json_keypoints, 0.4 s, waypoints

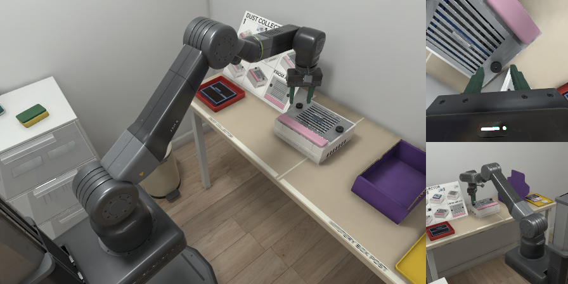R 780 -59 118, 2 0 -100, -69 73 -1, 50. Camera 25 -478 765, 43 55 -72, 73 -68 -7
{"arm": {"points": [777.6, -58.8, 238.1, 803.9, -84.6, 118.6, 755.7, -33.4, 117.6]}}

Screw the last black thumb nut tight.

{"arm": {"points": [695.8, -51.4, 291.1, 759.0, -75.7, 184.6, 695.2, -34.0, 166.1]}}
